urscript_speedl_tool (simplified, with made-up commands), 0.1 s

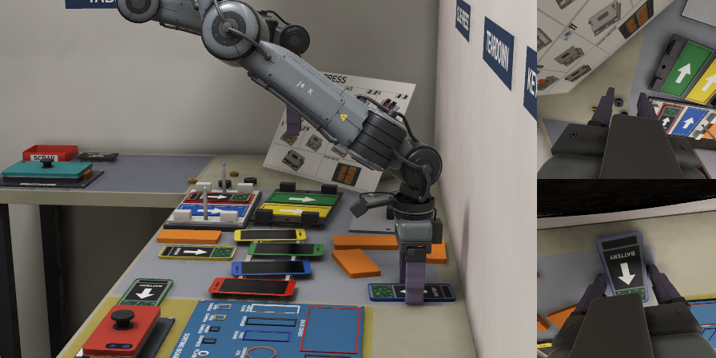R 229 542 1381, 0 100 0, -4 0 -100, 78. L 56 413 2070, 0 100 0, -13 0 -99, 43. Base. Camera 556, 0 25 97, 100 1 0

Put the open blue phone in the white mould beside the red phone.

right: speedl(in_tool([0.000, 0.000, 0.000, 0.00, 0.00, 0.00]), a=5)
right: rq_move(101)
left: speedl(in_tool([0.000, 0.000, 0.000, 0.00, 0.00, 0.00]), a=5)
left: rq_move(140)
set_base([0.000, 0.000, 0.00])
